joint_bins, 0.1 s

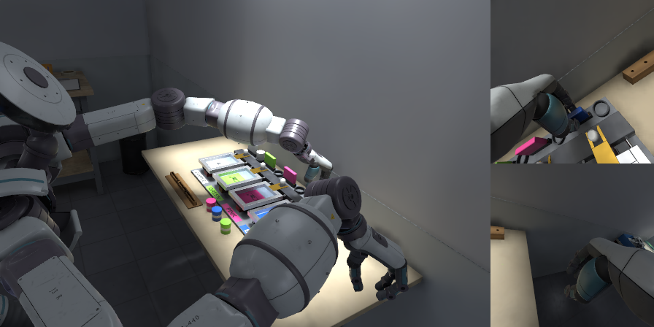R joints 143 79 -98 100 62 -84 64, 724 -615 1035, 0 0 -100, 72 -70 0, 26, tips 21 35 153, 34 81 154, 9 81 154. L joints 134 1 -104 56 75 -65 57, 967 -162 964, -2 4 -100, -100 6 2, 13, tips 22 -40 153, 29 -74 154, 6 -73 155. Torso joints 336. Base. Camera 189 -933 1616, 47 75 -46, 86 -51 4

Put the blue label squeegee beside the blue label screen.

128 128 128 128 128 128 128 56 128 128 128 128 128 128 128 128 128 129 128 129 128 129 127 127 43 128 131 128 128 125 128 128 124 128 128 128 128 128
